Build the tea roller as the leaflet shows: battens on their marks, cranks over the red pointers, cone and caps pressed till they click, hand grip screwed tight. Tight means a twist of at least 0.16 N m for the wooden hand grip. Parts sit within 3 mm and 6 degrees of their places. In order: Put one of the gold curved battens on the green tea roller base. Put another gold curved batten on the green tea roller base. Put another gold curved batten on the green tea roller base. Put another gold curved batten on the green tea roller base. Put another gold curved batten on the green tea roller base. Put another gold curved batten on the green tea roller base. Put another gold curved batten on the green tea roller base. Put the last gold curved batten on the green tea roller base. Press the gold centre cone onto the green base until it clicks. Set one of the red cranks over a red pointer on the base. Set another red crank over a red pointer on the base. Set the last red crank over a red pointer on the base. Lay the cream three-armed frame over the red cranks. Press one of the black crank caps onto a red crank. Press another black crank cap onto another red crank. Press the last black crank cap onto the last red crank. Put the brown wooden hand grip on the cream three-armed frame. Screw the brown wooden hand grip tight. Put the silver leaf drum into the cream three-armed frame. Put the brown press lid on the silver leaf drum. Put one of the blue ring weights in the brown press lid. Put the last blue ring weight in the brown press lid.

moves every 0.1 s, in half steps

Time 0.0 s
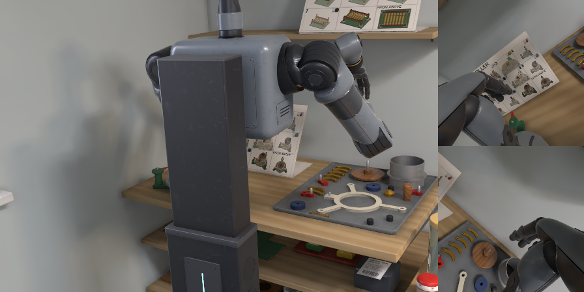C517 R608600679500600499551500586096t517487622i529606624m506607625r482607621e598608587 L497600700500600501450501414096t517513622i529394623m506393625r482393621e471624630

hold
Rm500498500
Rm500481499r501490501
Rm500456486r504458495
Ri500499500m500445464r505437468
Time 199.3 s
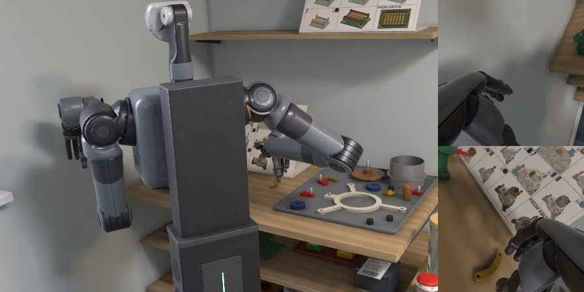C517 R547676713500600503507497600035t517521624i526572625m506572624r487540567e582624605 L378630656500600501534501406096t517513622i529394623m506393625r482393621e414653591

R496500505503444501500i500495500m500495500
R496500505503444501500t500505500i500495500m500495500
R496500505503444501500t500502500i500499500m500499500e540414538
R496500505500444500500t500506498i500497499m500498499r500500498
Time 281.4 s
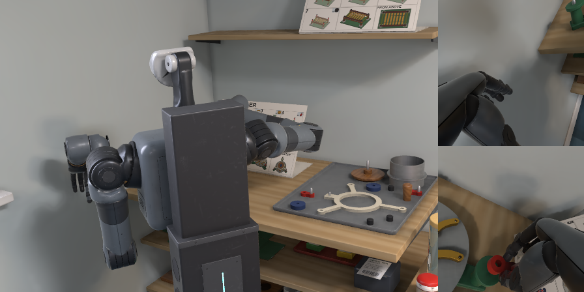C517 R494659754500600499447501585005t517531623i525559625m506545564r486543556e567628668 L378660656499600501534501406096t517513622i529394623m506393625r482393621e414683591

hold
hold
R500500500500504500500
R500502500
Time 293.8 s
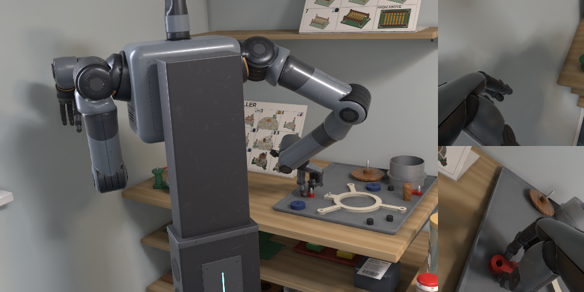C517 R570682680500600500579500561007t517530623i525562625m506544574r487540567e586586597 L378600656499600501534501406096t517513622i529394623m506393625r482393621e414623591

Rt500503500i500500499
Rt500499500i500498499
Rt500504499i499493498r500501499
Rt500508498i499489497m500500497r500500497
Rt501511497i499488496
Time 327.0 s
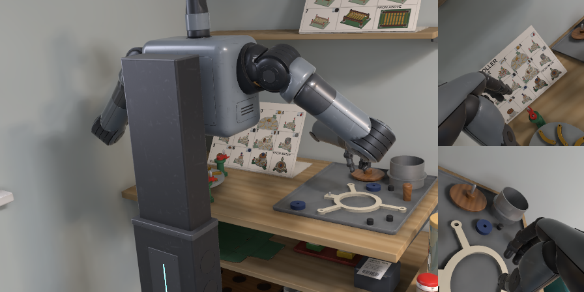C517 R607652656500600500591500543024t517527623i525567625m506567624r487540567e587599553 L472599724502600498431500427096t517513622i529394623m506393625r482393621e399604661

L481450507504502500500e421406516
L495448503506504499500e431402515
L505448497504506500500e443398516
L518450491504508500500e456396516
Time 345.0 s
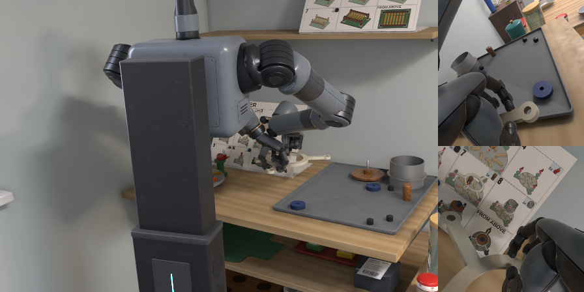C517 R554659725493600505548500588003t516534607i525561609m506545564r487542557e580593615 L535659681498600492402500520004t517468607i525439609m506455564r487458557e432584682

B484499575
R497498499 B484499573
B485499568
B487499561
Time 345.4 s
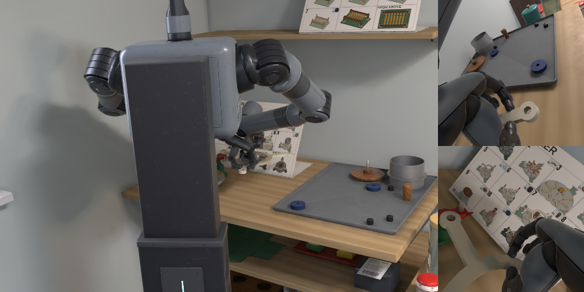C517 R519659732492600503528500596003t516534607i525561609m506545564r487542557e567593631 L510659686500600492400500499004t517468607i525439609m506455564r487458557e408584664

R503498496 B489499552
L503498501 B491499541
R504500498 B494499528
R504500498 L503498501 B497500515
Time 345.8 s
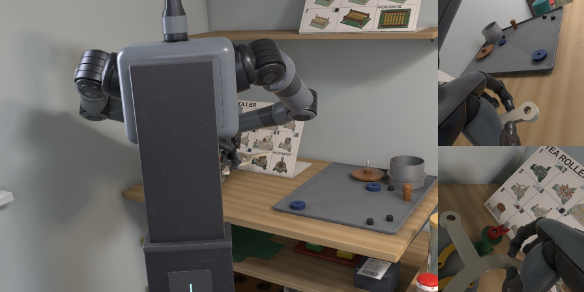C517 R500659733492600502517499599003t516534607i525561609m506545564r487542557e558593639 L496659686501600492401500487004t517468607i525439609m506455564r487458557e396585651

R506500499 L505498502500502500500
hold
hold
hold
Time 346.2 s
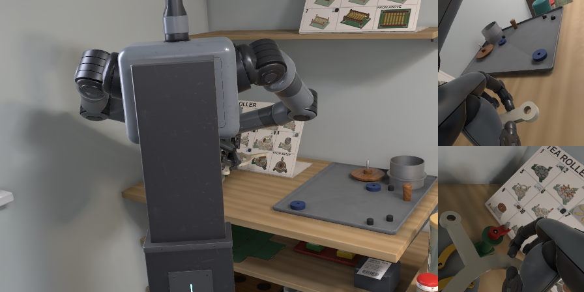C517 R500659733492600502517500599003t516534607i525561609m506545564r487542557e558592639 L497659686501600492401500488004t517468607i525439609m506455564r487458557e396584650

hold
L499498498
Re506480512
Rt504511495i499487492r500501499e512458523
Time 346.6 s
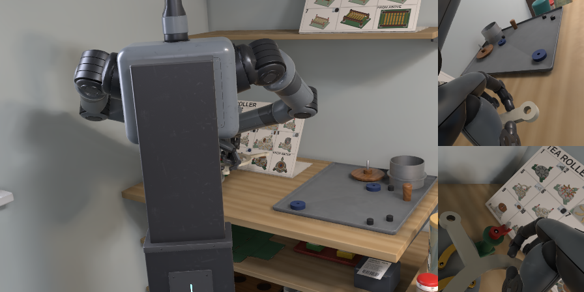C517 R500659733492600502517499599003t516534607i525561610m506545564r487542557e559591640 L497659686501600492401500488004t517468607i525439609m506455564r487458557e396585650

R502498499e510448529
Re508446529
R501498497e504446529
R501498497e498446528
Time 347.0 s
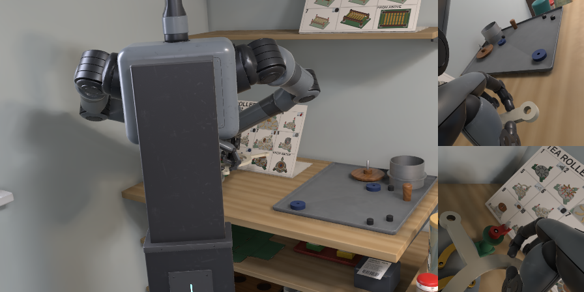C517 R500659733492600503517499599003t517534607i525561609m506545564r486543556e560579646 L497659686501600492401500488004t517468607i525439609m506455564r487458557e396585650

Re492446529
R501498497e492448524
R503494496497502499500e492456520 L500494500
R501484497e498472510 L498486501
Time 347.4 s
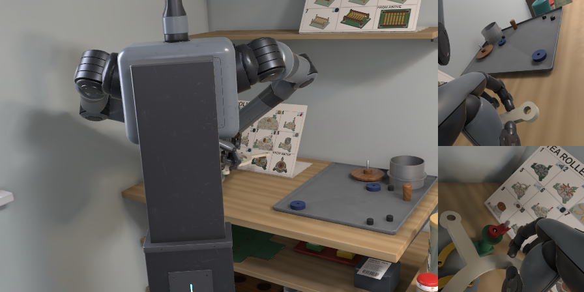C517 R500658733492600502517500599003t517534607i525561609m506545564r486543556e559569652 L497659686501600492401500488004t517468607i525439609m506455564r487458557e396584650

R497474499500500500500e505480502 L496474502
R495466498e507480501 L495466503
R481464503500494500500e498480505 L491462505500494500500
R462464508500486500500e486482512 L485464510500486500500
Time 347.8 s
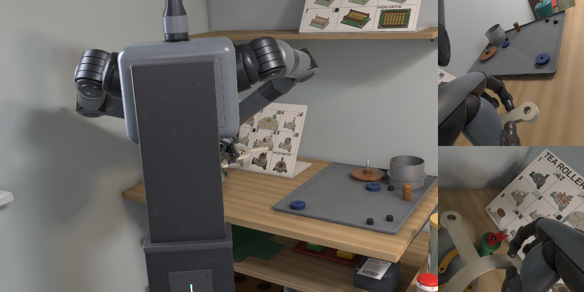C517 R498652734492600502514499599003t517534608i525561610m506545564r486543556e559564652 L495652686501600492401500485004t516468607i525439609m506455564r487458557e393582651

R447470511500478500500e477486516 L483472515500478500500
R438482511500472500500e470492516 L486484516500472500500e481516485
R434492511500468500500e465498516 L487492518500470500500
R433496510500466500500e461500516 L486498521500466500500
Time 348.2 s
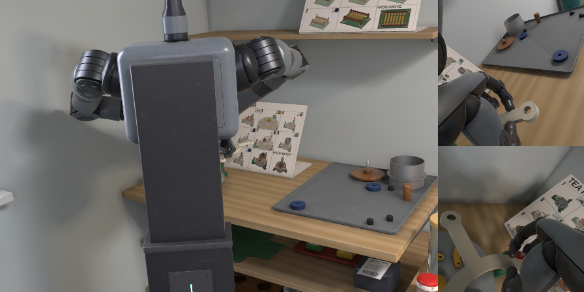C517 R484649737492600499492500600003t517534608i525561610m506545564r486543556e553562656 L492649690503600493406500465004t517468607i525439609m506455564r487458557e389583648

R432502508501468502500e456502516 L482502523500466500500
R427508511501470502500e444506518 L478508527500468500500
R429514514502474499500e438514514 L467516528500474500500
R436518515502484499500e437520510 L456522525500486500500
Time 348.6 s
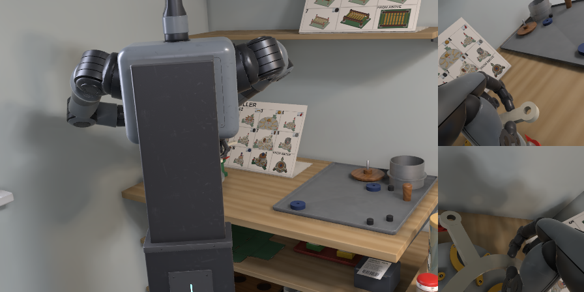C517 R470651740492600498472500596003t517534608i525561610m506545564r486543556e541564659 L487652696504600493416500446004t517468607i525439609m506455564r487458557e387587645

R447520516e442524505 L456522520500494500500
R459524512e448526500 L465524516
R472522507501500502500 L476522510
R484520504 L485520506
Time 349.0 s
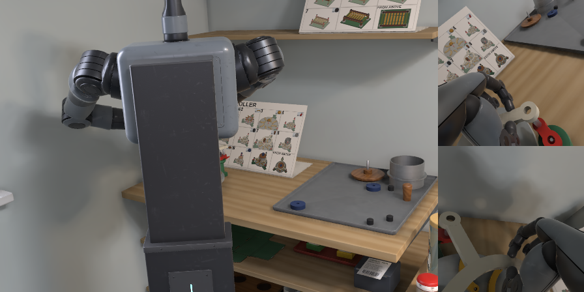C517 R462656743492600498471500596003t517534608i525561610m506545564r486543556e529568660 L480657699504600493417500444004t517468607i525439609m506455564r487458557e383588643

R494516501 L492516502
hold
L500500500
hold
hold
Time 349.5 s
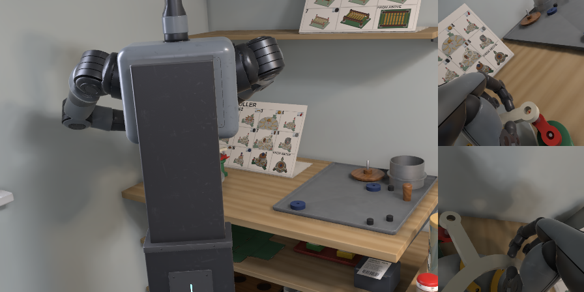C517 R461658743492600498471500596003t517534608i525561610m506545564r486543556e527570659 L479659699504600493417500444004t517468607i525439609m506455564r487458557e383588642

R499498498504500498500 L500502500504500500500
R499500498506498499500 L503506501506500499500
L502506499
R502502499 L502504499
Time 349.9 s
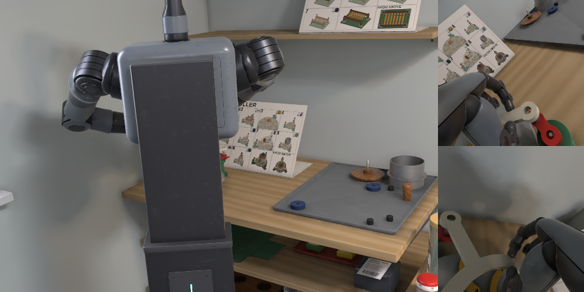C517 R461658743492600500470497595003t517534608i525561609m506545564r486543556e528571659 L479660699505600496417501444004t517468607i525439609m506455564r487458557e384590641

R502508499 L502506499
R499512498 L502510499t503488495r500499500
R498512496 L500512500
R499510498 L499512498
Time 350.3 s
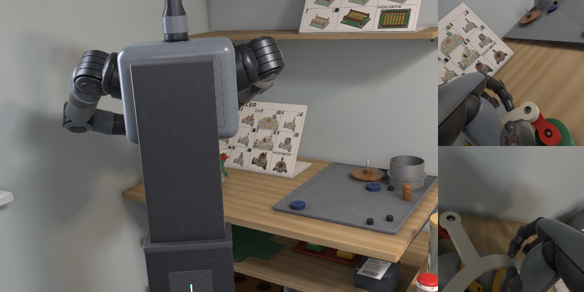C517 R461661743492600500470497595003t517534608i525561610m506545564r486543556e527573659 L480662699505600495417502445004t517468607i525439609m506455564r486457557e384591641

R502510499 L499510498
R502510499 L500510500
R499508498 L500508500
R499508498 L500508500
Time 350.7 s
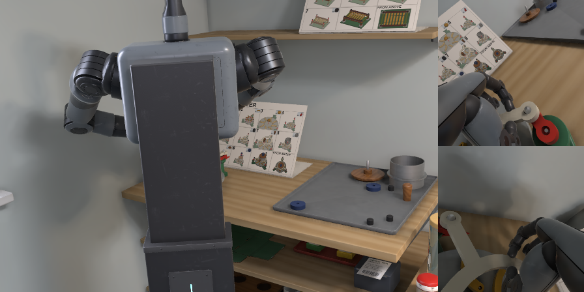C517 R461663743492600500470497595003t517534608i525561609m506545564r486543556e526575658 L479665699505600495417501445004t517468607i525439609m506455564r486457557e385592641

R499510498 L500508500
R502510499 L500508500
R502504499 L500504500
hold
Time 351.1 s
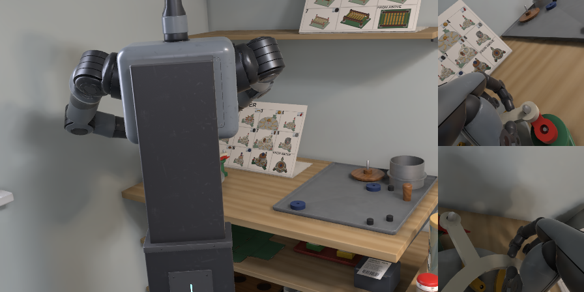C517 R461664743492600501470497595003t517534607i525561609m506545564r486543556e525576657 L479666699505600496417502445004t517468607i525439609m506455564r486457557e386592641

L500504500
hold
R500506500t503508497i499490494 Lt502491496i499509495
Rt501503499i499496498 Lt501497499i500503499
Rt500499500i500501500 Lt500501500i500499500
Ri500502500 Lt500502500
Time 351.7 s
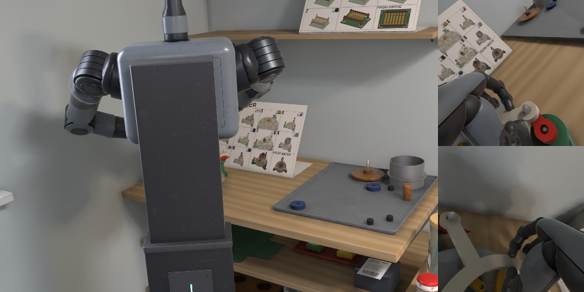C517 R461665743492600501470497595003t517533607i525561609m506545564r486543556e524576657 L479666699505600496417502445005t517469607i525439609m506455564r486457557e386592641

Rt500498500i500503500 Lt500502500i500498500
Rt500497500i500503500 Lt500503500i500497500
Rt500494500i500505500m500500502r500499502 Lt500506501i501494500m500500502r500501501
Rt500493501i500505500m500499505r500499505 Lt500505500m500501505r500501505
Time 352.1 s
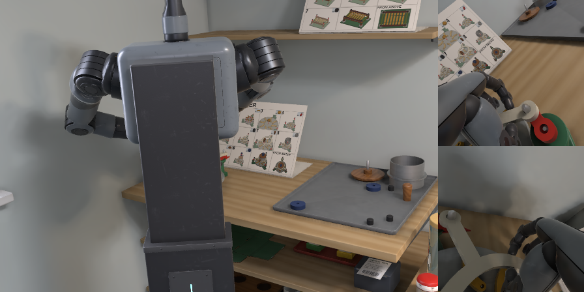C517 R461665743492600500470497595009t517530607i526565609m506545564r486543556e524577657 L479667699505600496417501445011t517472607i526435609m506455564r486457557e386592641

Rm500500506r500499506 Lm500500506r500503507
Rt501497500m500500506r500499505 Lm500500506r500502507
Rm500500506r500499505 Lt501501500i500499500m500500506r500501505
Rr500499504
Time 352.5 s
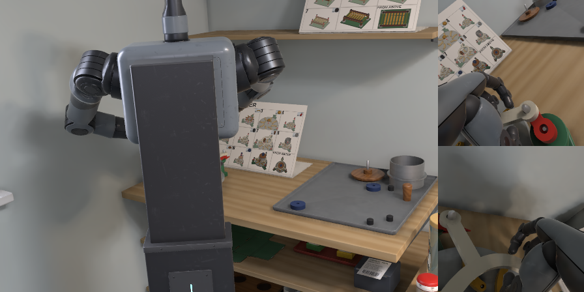C517 R461665743492600500470497595016t517524608i526568609m506544572r487541563e524577657 L479666699505600496417501445015t517475607i526432609m506456572r487460565e386592641

Rm500500503r500499503
Lm500500501r500500501
Rm500500501r500500501 Lm500500501
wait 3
R503500501
hold
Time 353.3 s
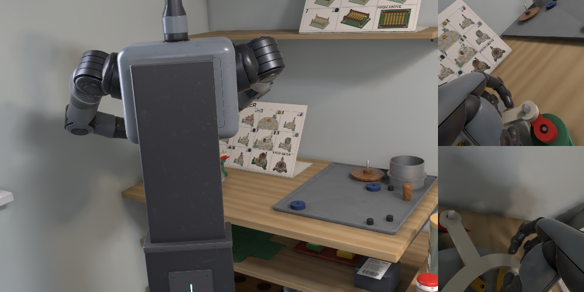C517 R461665743492600500470497595016t517524608i526569609m506544575r487541566e524577657 L479666699505600496417502445016t518476607i526431609m506456575r487460567e386592641

hold
hold
R499484498 L500484500
R501466497 L497468499
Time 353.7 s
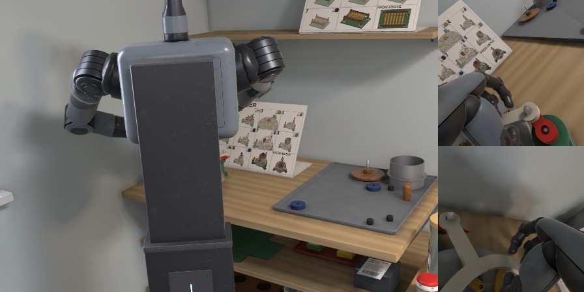C517 R461663743492600500470497595016t517524608i526569609m506544575r487541566e525576658 L479664699505600496417502444016t518476607i526431609m506456575r487460567e385592641

R516454492500502500500e542460512 L488454495500496500500
R530448480e564452510 L473446487500492500500
R556454465500506500500e589456499 L447452475500482500500
R574462451500510500500 L424462465500472500500
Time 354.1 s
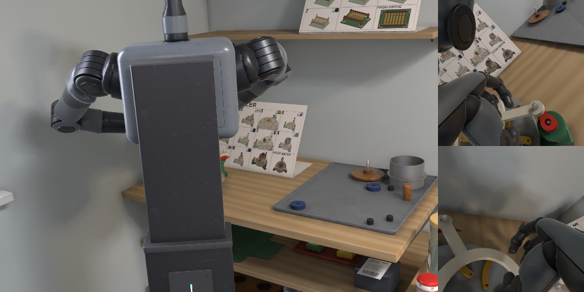C517 R471653738492600502474496596016t517524608i526569609m506544575r487541566e539567659 L471654695505600496423502436016t518476607i526431609m506456575r487460567e376589637

R584468445498512501500 L412474460500464500500
R588472444497514499500 L407480458500460500500
R588478444497514499500 L405488459498460501500
R588480444498514501500e582472458 L405492459498460501500e441484420
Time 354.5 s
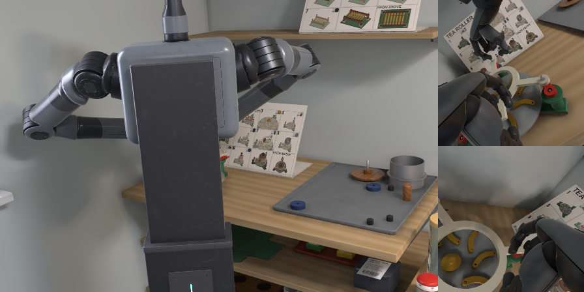C517 R489647726492600502484496599016t517524608i526569609m506544575r487541566e561562652 L451649687507600498445502417016t518476607i526431609m506456575r487460567e361588620

R588484444498514501500e576470452 L405496459498458501500e447478419
R589484445497516499500e572472447 L404498457498456501500e454476418
R590484443497516499500e567474443 L404502457501456502500e460472417
R590486443499514498500e561474439 L404506457501458502500
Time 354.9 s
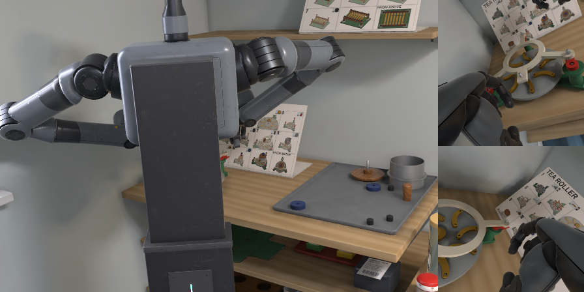C517 R509643714492600503495496600016t517524608i526569609m506544575r487541566e577556640 L430649678507600501475503403016t518476607i526431609m506456575r487460567e351583602

R589486445499514498500 L404510457498458501500
R589488445497516499500 L407516460499460503500
R589488445496516497500 L419522465500464504500
R587488446497516495500 L434526471498472505500
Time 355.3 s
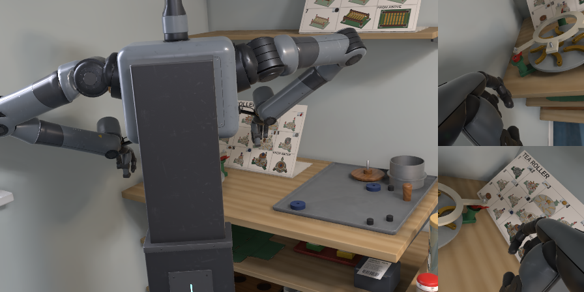C517 R529640702495600503507497600016t517524608i526569609m506544575r487541566e589550625 L411652669505600502502502400016t518476607i526431609m506456575r487460567e346576587

R587490446497516495500 L454528481498482505500
R587492446495516496500 L474528489498490505500
R587492446495516494500 L490518494498496505500
R587492446495516496500 L497506499498500505500
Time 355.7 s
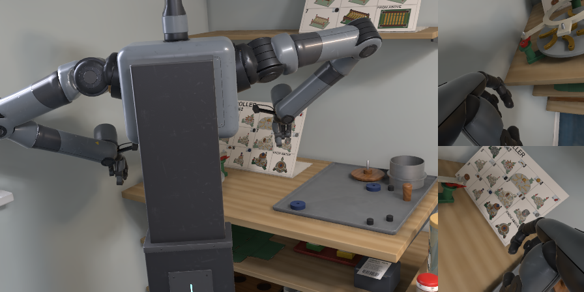C517 R548638690499600501519499598016t517524608i526569609m506544575r487541566e595543609 L406656667501600501509501400016t518476607i526431609m506456575r487460567e346576584

R587492446498516496500 L500500500497500504500
R587494446498516496500 L500500500
R589496445497516499500
R589498445500516500500
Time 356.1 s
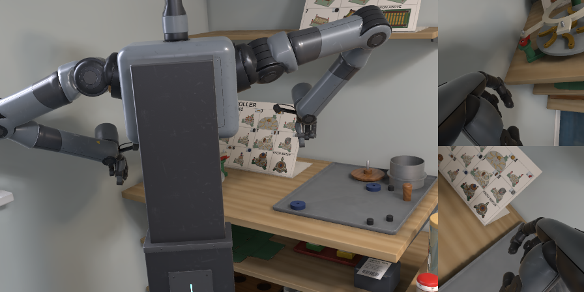C517 R568637678500600501531499595016t517524608i526569609m506544575r487541566e596534594 L406657667500600500509500400016t518476607i526431609m506456575r487460567e346577584

R587500446500514500500
R585504447500514500500
R579508453500514500500e490482458
R568512461498512501500
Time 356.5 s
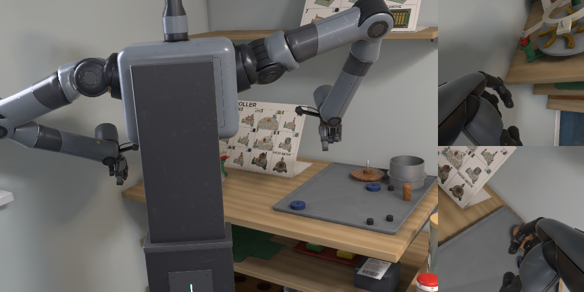C517 R586638667500600501541499591016t517524608i526569609m506544575r487541566e594528583 L406657667500600500509500400016t518476607i526431609m506456575r487460567e346577584

R545516475
R527520482499504498500
R513514491
R504504498500500500500
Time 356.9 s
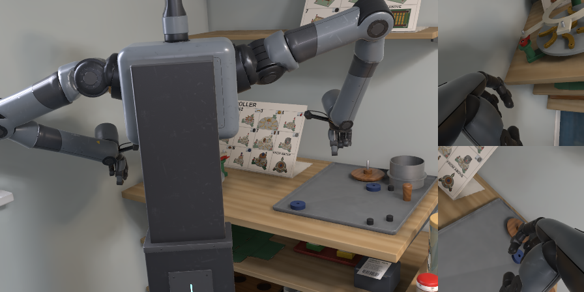C517 R592641663500600500543500590016t517524608i526569609m506544575r487541566e594528581 L406657667500600500509500400016t518476607i526431609m506456575r487460567e346577584

hold
hold
hold
R499500503
R497500508499498498500
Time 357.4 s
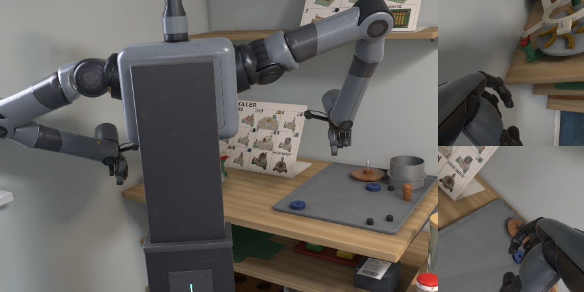C517 R591641664500600500543500590016t517524608i526569609m506544575r487541566e594528581 L406657667500600500509500400016t518476607i526431609m506456575r487460567e346577584

R492500515501496497500
R486500521502494495500
R483498529504492494500
R477500534504492494500
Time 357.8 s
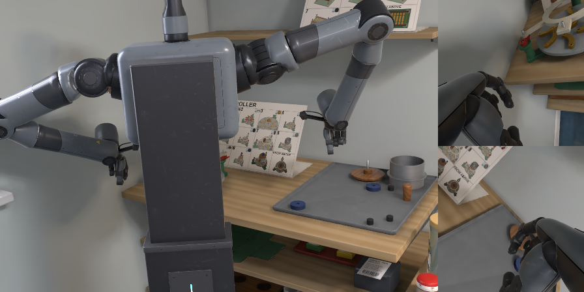C517 R588641669504600502538497592016t517524608i526569609m506544575r487541566e595529584 L406657667500600500509500400016t518476607i526431609m506456575r487460567e346577584

R471500540504490494500
R462500544504490494500
R457500547504490494500
R449500549506490495500e508534534
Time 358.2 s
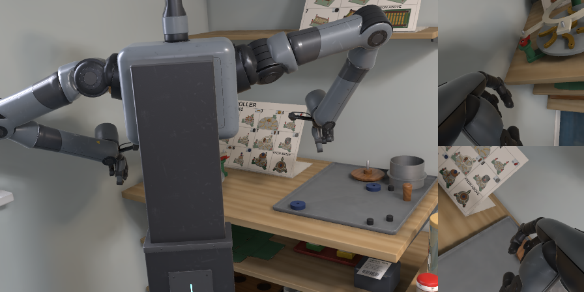C517 R580641679509599505531492595016t517524608i526569609m506544575r487541566e596534591 L406657667500600500509500400016t518476607i526431609m506456575r487460567e346577584

R444500549507492496500e509542527
R439502547506494499500e508554525
R441496546509498500500e507556519
R445492542510500502500e502558517
